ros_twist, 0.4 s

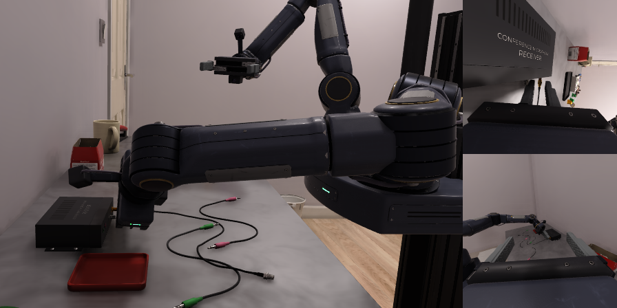R 397 -120 1074, 40 91 -7, 92 -40 1, 110. L 606 238 825, 26 -79 -56, -1 -58 82, 21. Camera 538 958 1058, -15 -97 -18, -99 14 6

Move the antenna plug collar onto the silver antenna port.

right_twist: {linear: {x: 0.001, y: 0.000, z: 0.000}, angular: {x: 0.00, y: 0.00, z: 0.00}}
right_gripper: {position: 0.110}
left_twist: {linear: {x: 0.002, y: -0.010, z: 0.000}, angular: {x: 0.97, y: 0.02, z: 0.00}}
left_gripper: {position: 0.014}
